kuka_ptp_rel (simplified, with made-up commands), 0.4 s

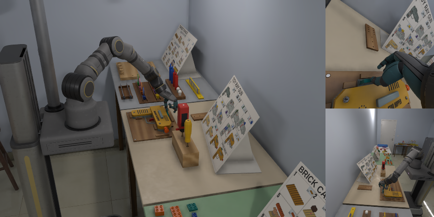R joints -52 62 -15 76 -34 45 111, 502 269 49, 0 1 -100, 76 -65 -1, 17, tips 12 19 104, 13 61 105, 5 36 62. Torso joints 583. Base. Camera 111 -1297 901, 19 87 -46, 98 -22 -1

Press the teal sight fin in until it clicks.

PTP_REL {A1 -0.23, A2 -3.06, A3 -0.12, A4 2.03, A5 0.05, A6 0.69, A7 -0.89}
GRIP(17.8)
SET_thumb({thumb_x -0.1, thumb_y -0.8, thumb_z 1.2})
